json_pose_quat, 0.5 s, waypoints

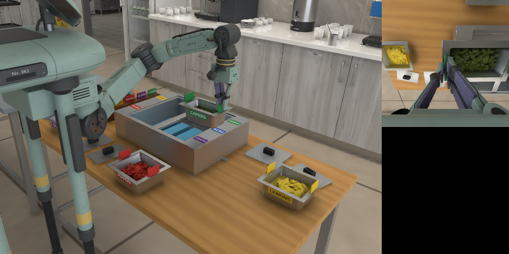R 621 -265 278, 0 0 -100, 0 100 0, 5. Base. Camera -293 -947 750, 66 60 -44, 68 -73 2
{"arm": {"position": [0.621, -0.265, 0.278], "rotation": [0.000, -0.001, 1.000, -0.002], "gripper": 0.005}, "base": [0.000, 0.000, 0.000]}

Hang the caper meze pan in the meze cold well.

{"arm": {"position": [0.792, -0.162, 0.245], "rotation": [0.001, -0.003, 1.000, 0.009], "gripper": 0.000}}
